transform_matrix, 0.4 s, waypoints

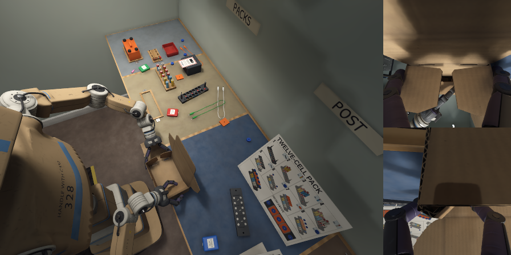R 436 -121 899, 72 6 -69, -5 100 3, 48, tips 0 -32 146, 0 33 147. L 410 70 867, -1 -79 -61, 100 2 -4, 126, tips 0 81 143, 0 -78 144. Base. Camera 382 -319 1869, 24 44 -86, 90 -43 3
right matrix: -0.691 -0.046 0.722 0.436 -0.007 0.998 0.057 -0.121 -0.723 0.034 -0.690 0.899; gripper: 0.048; thumb: 0.000 -0.032 0.146; index: 0.000 0.033 0.147
left matrix: -0.044 0.999 -0.015 0.410 0.612 0.015 -0.791 0.070 -0.790 -0.043 -0.612 0.867; gripper: 0.126; thumb: 0.000 0.081 0.143; index: 0.000 -0.078 0.144
base: 0.000 0.000 0.000

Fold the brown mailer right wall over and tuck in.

right matrix: -0.667 -0.082 0.741 0.435 -0.058 0.997 0.058 -0.125 -0.743 -0.004 -0.669 0.883; gripper: 0.045; index: 0.000 0.029 0.146
left matrix: -0.048 0.999 -0.013 0.410 0.614 0.020 -0.789 0.070 -0.788 -0.046 -0.614 0.867; thumb: 0.000 0.078 0.145; index: -0.001 -0.074 0.146
base: 0.000 -0.001 0.000
